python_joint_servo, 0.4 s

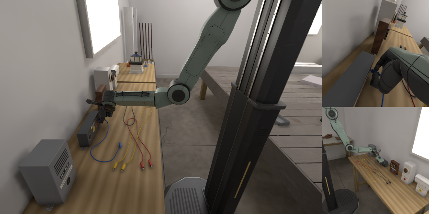R joints 11 15 68 -37 -63 96, 644 -210 35, 33 1 -94, 1 -100 0, 0, tips 22 43 129, 25 67 131, 8 54 76, -14 51 68. Torso joints 786. Base. Camera 350 670 627, -6 -87 -49, -100 5 4
arm.servo_j([0.185, 0.269, 1.195, -0.648, -1.104, 1.682])
arm.gripper.move(0.000)
arm.move_thumb(0.022, 0.043, 0.129)
arm.move_index(0.025, 0.067, 0.131)
arm.move_middle(0.008, 0.054, 0.076)
arm.move_ring(-0.014, 0.051, 0.068)
torso.move(0.786)
base.move(0.000, 0.000, 0.000)

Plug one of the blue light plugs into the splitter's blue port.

arm.servo_j([0.170, 0.310, 1.141, -0.660, -1.092, 1.703])
arm.move_thumb(0.026, 0.070, 0.111)
arm.move_index(0.031, 0.040, 0.111)
arm.move_middle(0.008, 0.054, 0.077)
